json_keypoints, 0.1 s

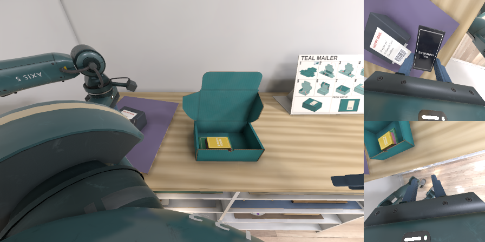R 453 -85 167, 7 45 -89, 69 -67 -28, 36. L 160 474 155, 0 3 -100, -64 -77 -2, 50. Base. Head 47 41. Camera 87 61 475, 51 55 -66, 73 -68 0
{"right": {"points": [444.7, -138.8, 274.2, 434.2, -66.8, 174.9, 472.6, -104.0, 159.4]}, "left": {"points": [159.9, 471.2, 274.8, 137.5, 447.3, 154.2, 181.9, 501.1, 155.5]}, "base": [0.0, 0.0, 0.000], "head": [0.820, 0.718]}

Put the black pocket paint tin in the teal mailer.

{"right": {"points": [444.7, -138.5, 274.4, 434.2, -66.5, 175.1, 472.6, -103.7, 159.6]}, "left": {"points": [201.4, 435.2, 270.9, 180.2, 411.7, 150.3, 223.6, 463.3, 151.5]}, "base": [0.1, -0.2, 0.000]}
